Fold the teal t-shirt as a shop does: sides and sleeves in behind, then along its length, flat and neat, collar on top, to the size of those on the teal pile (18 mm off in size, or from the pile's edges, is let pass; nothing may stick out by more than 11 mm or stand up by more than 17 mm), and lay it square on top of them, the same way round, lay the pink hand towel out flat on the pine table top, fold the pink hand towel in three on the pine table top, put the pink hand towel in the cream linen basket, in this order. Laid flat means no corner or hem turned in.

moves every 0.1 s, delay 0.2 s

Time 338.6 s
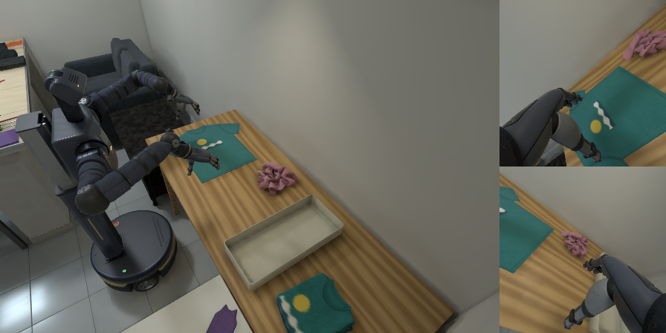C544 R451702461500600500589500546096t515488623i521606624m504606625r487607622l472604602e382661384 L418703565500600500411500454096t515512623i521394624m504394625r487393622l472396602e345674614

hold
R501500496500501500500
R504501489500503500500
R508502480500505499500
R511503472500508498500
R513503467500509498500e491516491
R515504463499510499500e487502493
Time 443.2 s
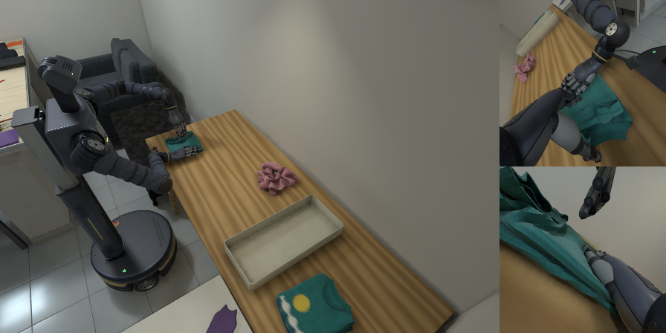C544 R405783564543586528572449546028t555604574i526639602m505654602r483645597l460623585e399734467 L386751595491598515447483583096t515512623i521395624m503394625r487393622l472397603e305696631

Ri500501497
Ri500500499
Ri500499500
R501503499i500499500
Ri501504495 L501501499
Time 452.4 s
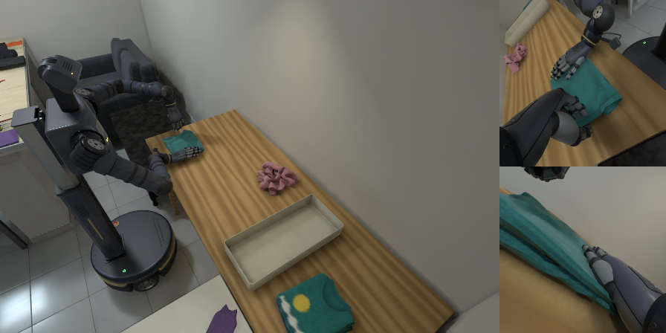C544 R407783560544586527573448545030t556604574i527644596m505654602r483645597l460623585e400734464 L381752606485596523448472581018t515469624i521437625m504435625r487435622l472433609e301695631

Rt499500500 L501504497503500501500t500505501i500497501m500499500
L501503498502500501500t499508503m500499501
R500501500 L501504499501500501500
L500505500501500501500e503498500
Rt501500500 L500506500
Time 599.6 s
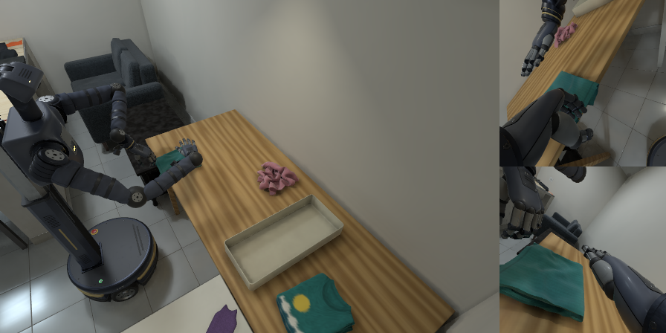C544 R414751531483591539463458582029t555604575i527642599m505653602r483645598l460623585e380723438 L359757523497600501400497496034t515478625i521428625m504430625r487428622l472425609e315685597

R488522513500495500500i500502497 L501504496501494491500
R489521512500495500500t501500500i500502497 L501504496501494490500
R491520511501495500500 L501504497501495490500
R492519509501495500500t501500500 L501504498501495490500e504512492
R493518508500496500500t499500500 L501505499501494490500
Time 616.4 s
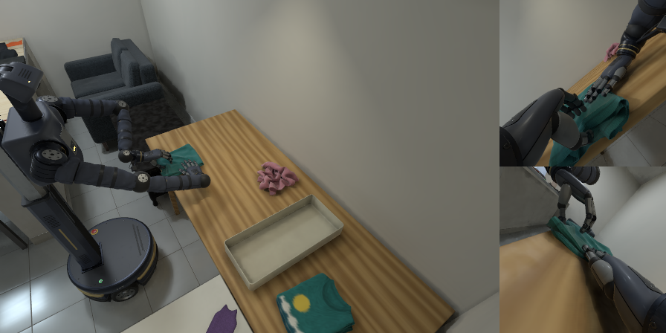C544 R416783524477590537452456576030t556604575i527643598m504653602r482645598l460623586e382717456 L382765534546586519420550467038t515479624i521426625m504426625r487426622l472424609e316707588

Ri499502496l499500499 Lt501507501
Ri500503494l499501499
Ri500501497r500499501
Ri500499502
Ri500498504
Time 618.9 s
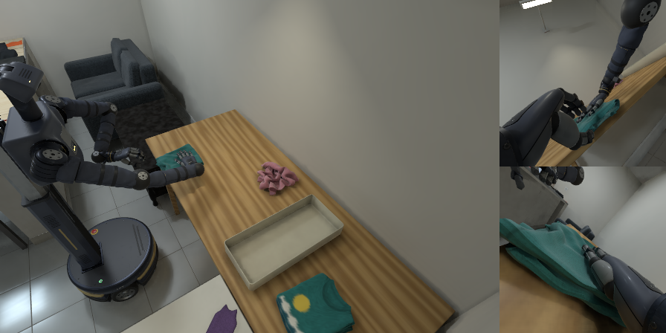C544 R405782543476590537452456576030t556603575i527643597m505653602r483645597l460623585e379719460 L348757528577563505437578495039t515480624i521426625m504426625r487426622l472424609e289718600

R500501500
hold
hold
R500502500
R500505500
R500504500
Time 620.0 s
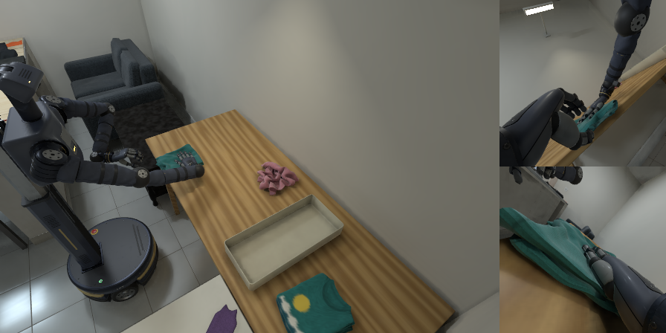C544 R405784543476590537452456576031t556604575i527644596m505654601r483645597l460623585e378719463 L346757527579561504439579497039t515480624i521426625m504426625r487426622l472424609e287719601

R498504498t500500499m500498502
R497504497i500499501
R495504497t499500500
R493504496t498501501r501499501l501499501
R492504494t500500501i501497503
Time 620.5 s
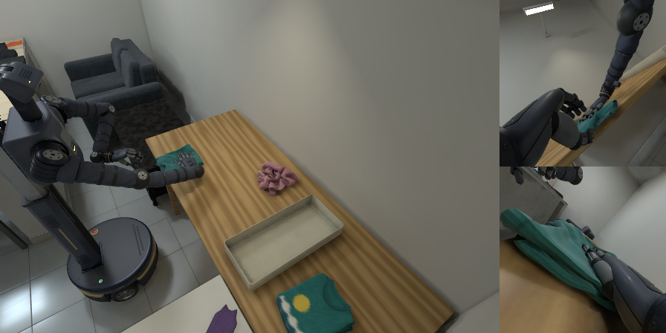C544 R405784542476589538453455576031t557604573i527645596m504654601r482645597l460623585e378720461 L346757527579561504439579497039t515480624i521426625m504426625r487426622l472424609e287719601

R492504494t499500501m501498503r501499502
R492504494t500499501i501497503
R491505494t501499500i501497503
R491505493t501499500
R491505494m501497503
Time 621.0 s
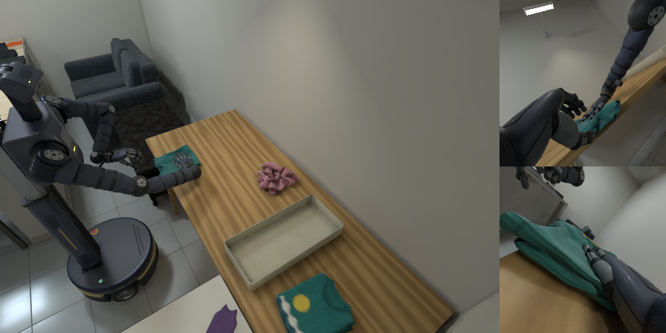C544 R401784540476589538453455576030t555604574i526644596m504654601r482646597l460623585e378723453 L346757527579561504439579497039t515480624i521426625m504426625r487426622l472424609e287719601

R493505494i502497503r501498501
R494505495
R495505496t501500501
R496505497r501499501
Rm501498502
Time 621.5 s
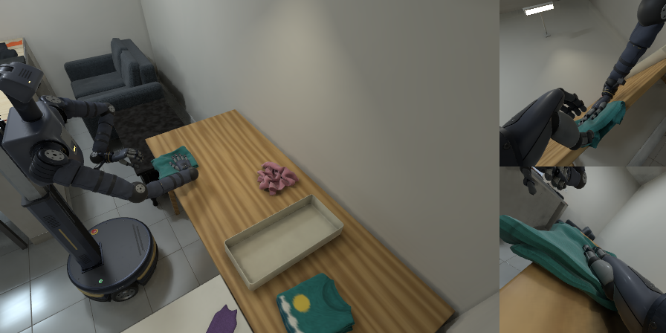C544 R398784538476589538453455576030t555604574i527643596m504653602r482645597l460623585e378725446 L346757527579561504439579497039t515480624i521426625m504426625r487426622l472424609e287719601

R498505498i501497504
hold
Rl500501500
hold
hold
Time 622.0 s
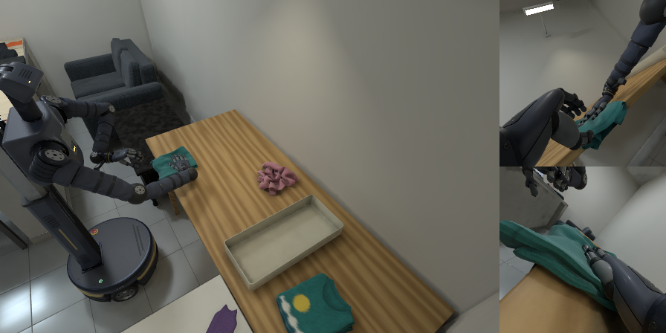C544 R397784538476589538453455576030t556604575i527644597m504653602r483645597l460623585e378726445 L346757527579561504439579497039t515480624i521426625m504426625r487426622l472424609e287719601

Rr500499502
R498505499498499499500m501498503
R498506498497498498500
R497506498t501500500l500499500
R495506497
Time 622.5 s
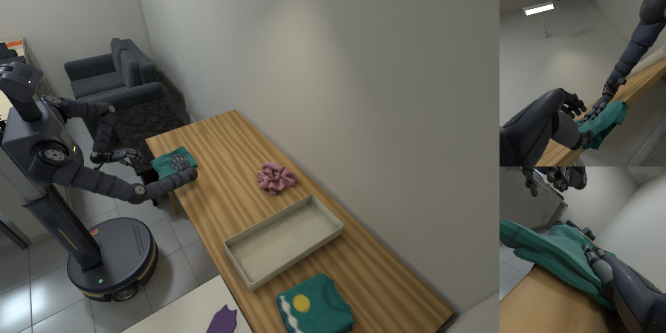C544 R397784537476589538453455576030t556604575i527644597m504654602r482645597l460624585e378726445 L346757527579561504439579497039t515480624i521426625m504426625r487426622l472424609e287719601

R493506495m501497503
R493506495498499498500r501498502
R494506496
R495506496t501499500l500500501
Rt500499500
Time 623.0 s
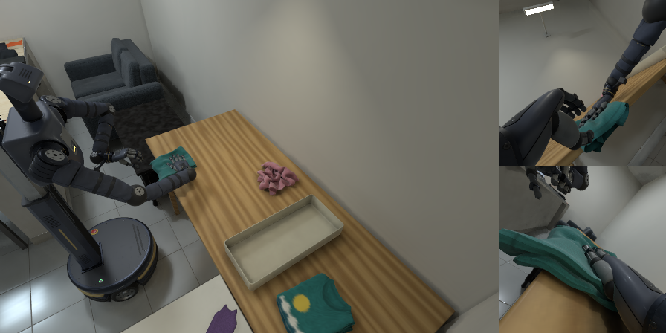C544 R395784536476590537452456576030t556604574i527644596m504654602r482645597l460623584e377726443 L346757527579561504439579497039t515480624i521426625m504426625r487426622l472424609e287719601

Rm501497503
R498505498
Ri501496504
Rt499501500
Rl500499500
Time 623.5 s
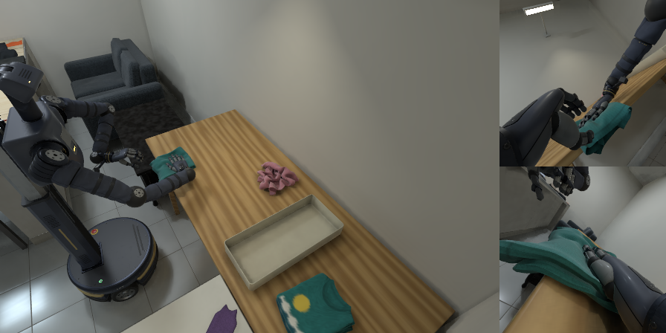C544 R394784536476590537452456576030t555603574i527644597m504653602r482645597l460623585e377727442 L346757527579561504439579497039t515480624i521426625m504426625r487426622l472424609e287719601

Rt499501501
R499506498t500500501
hold
hold
Rt502499500l500500501
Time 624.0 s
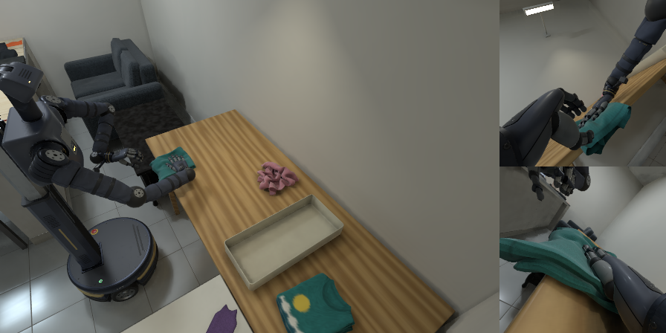C544 R394784536476590537452456576029t555604574i527643597m504653602r482645597l460622585e377727441 L346757527579561504439579497039t515480624i521426625m504426625r487426622l472424609e287719601

hold
Rt501500500
Rm501497504
Rt499500500
hold
hold
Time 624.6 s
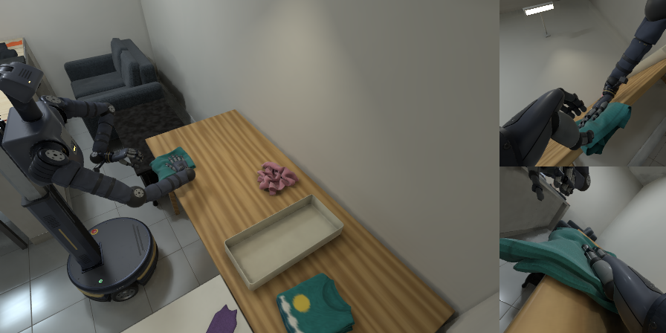C544 R394784536476590537452456576030t557604574i527643597m504653602r482645597l460623585e377727441 L346757527579561504439579497039t515480624i521426625m504426625r487426622l472424609e287719601

Rt500500501
Ri501496505
hold
hold
Rl500500499
Rm502497503
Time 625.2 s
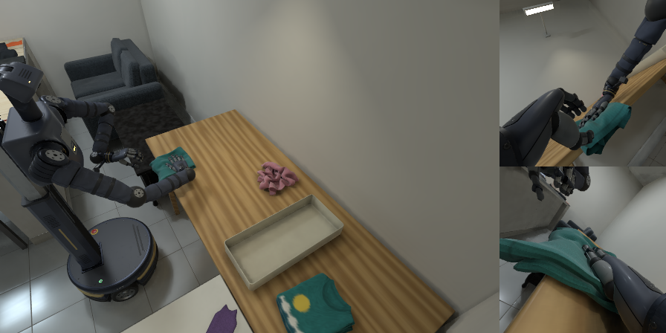C544 R394784536476590537452456576030t556604575i527644597m504653602r482645597l460623585e377727441 L346757527579561504439579497039t515480624i521426625m504426625r487426622l472424609e287719601

R499499498
R499491498
R499479499499500499500i501497503m501498502r500499501l500500501
R499467499500501499500i501499501r499500500 L500500500
R500459495501504500500i500502498m499502498r499501499e509486475
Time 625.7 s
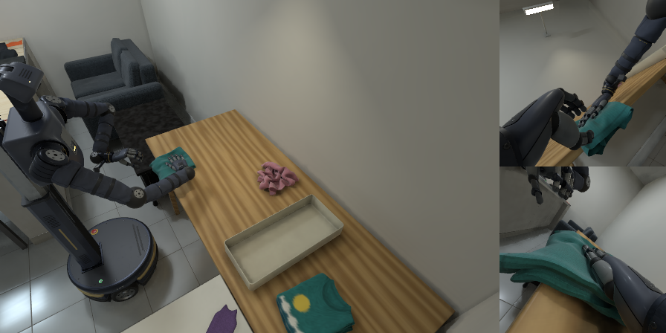C544 R394781535477590536451457576027t556604575i527641600m506651604r483644599l460623584e378726440 L346757528579561504439579497039t515480624i521426625m504426625r487426622l472424609e287719601

R500456491502507501500i499503496m498503497e507485467
R498458487503508502500i499503497r500501499e504487465
R498462485503508502500e502488467
R499471486502506502500t500500499
R499479489502504501500
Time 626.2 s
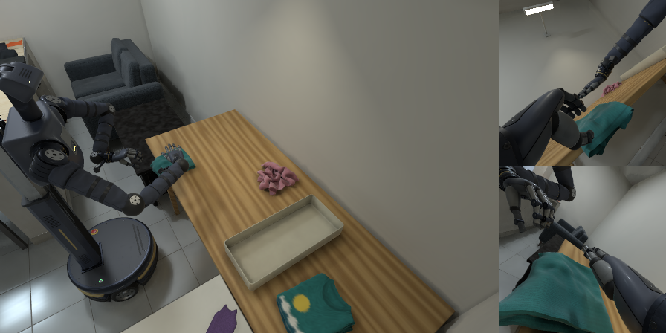C544 R394759531480589541460454579030t556604575i527644597m504653602r482645598l460623585e382719425 L346757528579561504439579497039t515480624i521426625m504426625r487426622l472424609e287719601

R499488494
hold
hold
Ri500502498
Rt507496503i499498502m500499501
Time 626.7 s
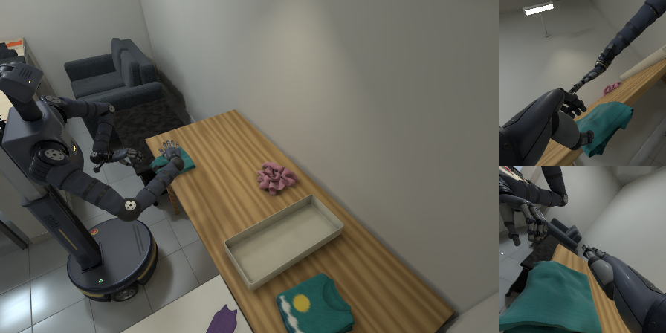C544 R393751527481588544465452580030t556604574i527644597m504653602r482645598l460623585e382716416 L346757528579561504439579497039t515480624i521426625m504426625r487426622l472424609e287719600

Rt522473517i497488512m500490509r501496504l500499501
Rt517443536i496474522m500478517r502487512l503496505
Rt488418545i496473519m500463519r504472520l506493508
Rt442410533i497479512m500466513r504471518l509487512
Rt448440515i498487505m500477506r503481510l509486512
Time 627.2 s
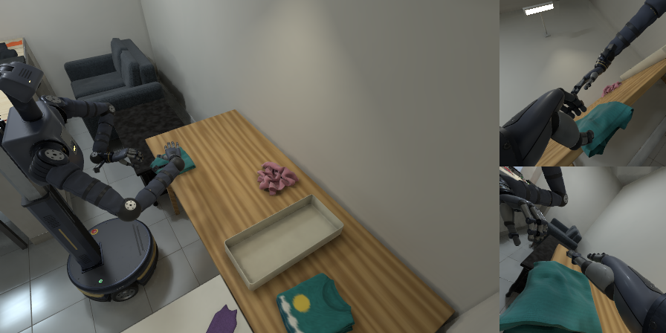C544 R393751527481588544465452580058t574552609i523618618m504630619r484631610l463619590e382716416 L346757528579561504439579497039t515480624i521426625m504426625r487426622l472424609e287719600

Rt463467501i499493503m500490502r502488505
Rt486487497m500496501
Rl501498502
Rt497498499l501498502e498504501
Rl501499501e493512503
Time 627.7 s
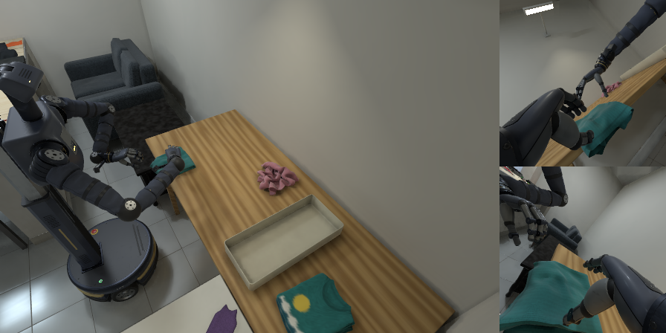C544 R393751527481588544465452580096t517489623i521606624m504607625r488608622l471605602e382716416 L346757528579561504439579497039t515480624i521426625m504426625r487426622l472424609e287719600

R500500500t499500500e490518505
Rl500501499e489519506
Re488519507
Rt500503501i500498501m500497500r500497500l500499500e487519508 Lt500502500i500498500m500498500r500498500l500498500
R499499497501502500500 Lt500510500i500490500m500490500r500489500l500489500
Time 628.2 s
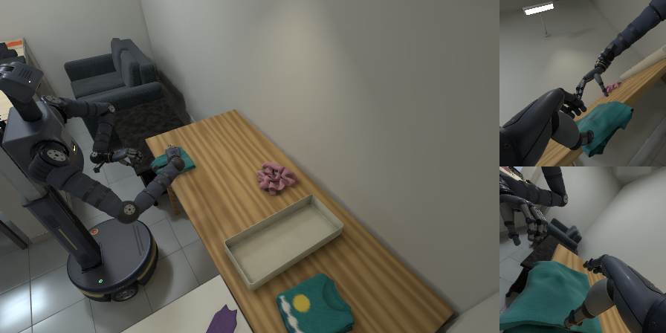C544 R393751527481588544465452580096t515487623i521606624m504607625r488607622l473603603e378723418 L346757528579562504439579497039t515480624i521426625m504426625r487426622l472424609e287719600

R497497494502504500500l499502499e491507490 L500500500500500499500t500519500i500482500m500482500r500484501l501485500e494503500
R494495489503506500500 L499500500500500498500t500525500i500476500m500478500r500479501l501482497e490505500
R491493485505509500500 L498501500500500498500t500520499i500483500m500480500r500479500l501486495e490505500
R490493483506511500500 L498501500500501497500t500512499r500487499l499489495e490505500
R489494481506512501500 L498501499500501497500i500495500r500493499l499494497e490505500
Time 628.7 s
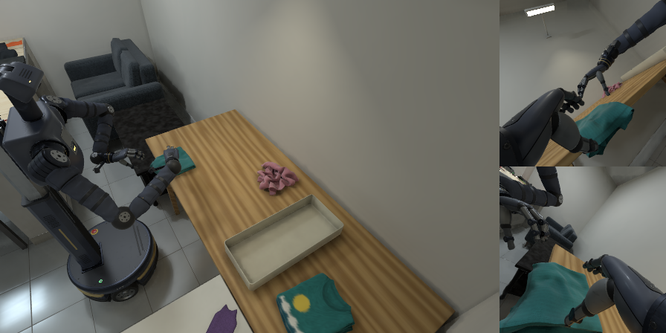C544 R392749524485586549471449581096t515490624i521604625m504604625r488604622l472601604e372729415 L346757528580560504440580497083t515503625i521404626m504405626r487406623l473406607e285720601

R489494481507512501500 L498501500500501497500e491505499
R489495482507512500500 L497502500500501497500e491505499
R488497483507512500500 L498502500500500497500e493505499
R488498484507512501500 L498502500500500497500
R488499485507513501500 L498502500500501497500
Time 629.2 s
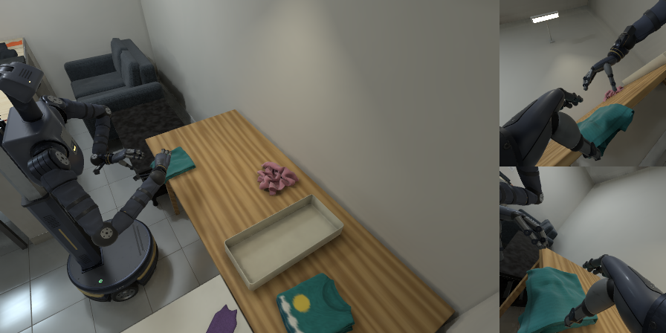C544 R386746514497579562490439578096t515490624i521604625m504604625r488604622l472602604e361729396 L345758527583556503444583498096t515510624i521397625m504397625r487396622l472398603e279722600

R488499486507513500500 L498503500500501497500
R488500487507512500500 L498503500500501497500
R488501489507512501500e474501485 L498502499500501496500
R488501491506512501500e472504489 L498503500500500497500
R487500492507512500500e465510494 L498503500500500497500e494504498
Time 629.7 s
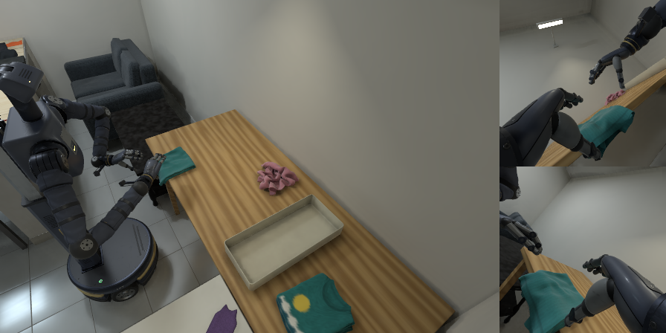C544 R380745506514569571511427568096t515490624i521604625m504604625r488604622l472602604e344728381 L344759527587550501451587499096t515510624i521398625m504397625r487396622l472398603e278724599

R487502493508512498500e471505494 L498503500500501495500e491505498
R486504494508510496500e492493490 L497503501499502494500
R486506494508509494500e502489491 L497504501498502493500e495505497
R487509494509510494500e496496495 L498505500498502493500
R486511494509510494500e490504500 L498505500499502493500
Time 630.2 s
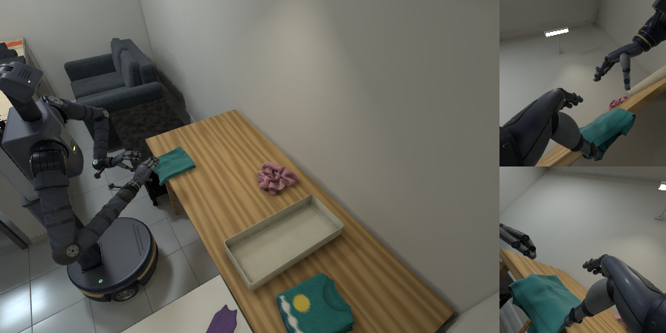C544 R374745502531558576520419555096t515490624i521604625m504604625r488604622l472602604e334728377 L343760527591542499458591499096t515510624i521398625m504397625r487396622l472398603e276726599

R484513495509509494500e485510504 L497504500499502493500
R485515495509509494500 L497505500498502493500
R486516496509509494500 L497506500498502493500e496507494
R487517496509509494500e477517513 L498506500499502493500e493508494
R488517497508510494500e476518515 L498505501499502492500e494508494
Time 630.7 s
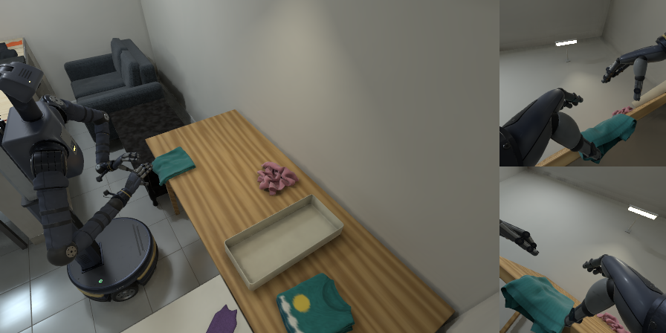C544 R366751499550540577518408535096t515490624i521604625m504604625r488604622l472602604e328730377 L341763527596529494471596498096t515510624i521398625m504397625r487396622l472398603e275729596

R489518498508510494500 L497506501499502492500
R491518499509509494500 L498507501498502493500
R492517500509509494500 L499507501498502493500
R494516500509509494500 L499507500499503493500e498508492
R495516502508508494500 L499507500500502492500e495509491
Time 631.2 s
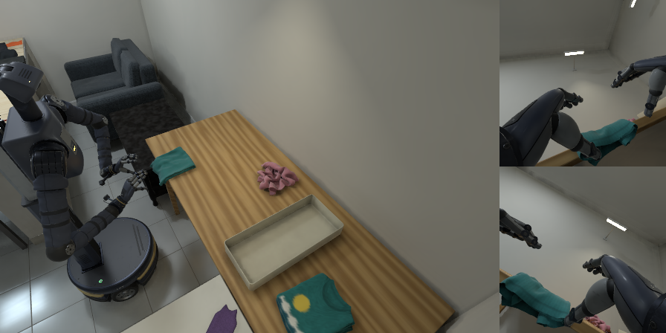C544 R361760497568520571512402516096t515490624i521604625m504604625r488604622l472602604e317740386 L340766527598515490485599496096t515510624i521398625m504397625r487396622l472398603e273733592

R497515503508507492500 L500508502502501491500e498509490
R501515504508506491500 L502509502505501490500
R503515506508506490500 L505510503507500489500e504509488
R505515507508505490500 L508511504507500489500e502510486
R506515508507504490500 L509511505507500489500e505510484
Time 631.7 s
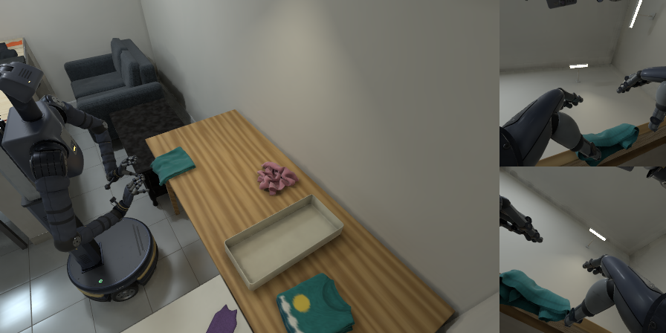C544 R360768498578497562498400498096t515490624i521604625m504604625r488604622l472602604e312749401 L341769528599498487503600501096t515510624i521398625m504397625r487396622l472398603e274738587

R507514509507504490500 L509511506507500490500
R508512509507504491500 L509511505506500491500
R508510508505504493500 L508509504505499492500
R506507506503503495500 L505506503504500494500
R503504503502501497500 L503503502
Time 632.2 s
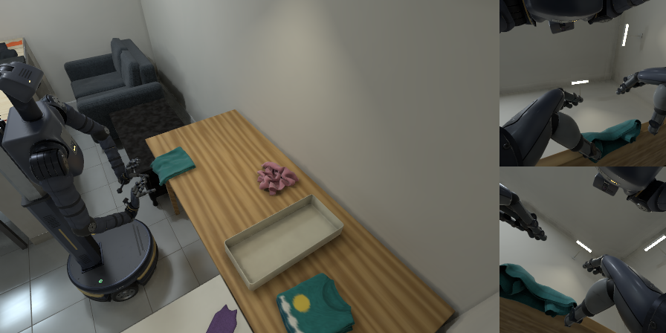C544 R363774502580473554478404485096t515490624i521604625m504604625r488604622l472602604e316756424 L345775531597480486522597514096t515510624i521398625m504397625r487396622l472398603e278743578

hold
hold
R501500500t500501501i500498501m500499500r500499500l500498501 L501500501t500497501i500499500m500502500r500501500l500501501
R502500501t500510501i500489501m500490500r500491500l500491504 L502500502t500488501i500508500m500510500r500509500l501508504
R504500501t500513501i500488501m500488500r500489500l500490505 L502500504t500486501i500510500m500512500r500511500l501509504
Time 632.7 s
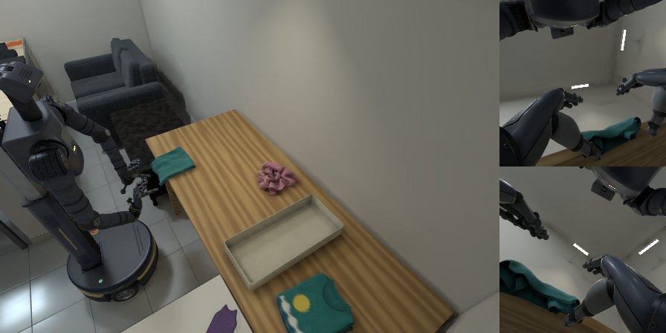C544 R364776503580469552474405483096t515490624i521604625m504604625r488604622l472602604e319757432 L346776532596477485526595516096t515510624i521398625m504397625r487396622l472398603e280744575

R505500502i500490499m500488500r500489500l500488503 L503500505i500511500m500512500r500511500l500508504
R505500502t500506500i500493499m500488500r500489500l500490501 L503500505t500492499i500510500m500512500r500511500l500509503
R505499502i500491499m500488500r500489500l500495500 L504499505t500491499i500511500m500512500r500511500l500509502
R506499501t500501498i500495500m500495500r500489500l500497500 L504499506t500491500i500510500m500505500r500511500l500505501
R506500501t500508499i500495500m500495500r500495500 L503500506t500496500i500504500m500504500r500505500l499499499
